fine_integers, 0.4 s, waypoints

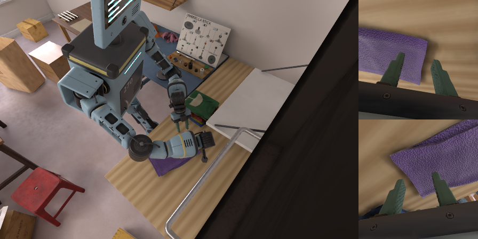R 504 -149 846, -34 21 -92, -70 -71 10, 46. L 402 -50 842, 22 -32 -92, 69 71 -8, 46. Base. Camera 642 -659 1854, -23 54 -81, 94 34 -4
50354,-14909,84605,-27802,11672,6235,4621,40157,-5045,84224,10274,25933,-3165,4606,0,0,0

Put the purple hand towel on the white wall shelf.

51659,-14366,81181,-29066,10475,6786,4621,41117,-6049,80938,8483,26520,-3718,4606,-11,-14,-2
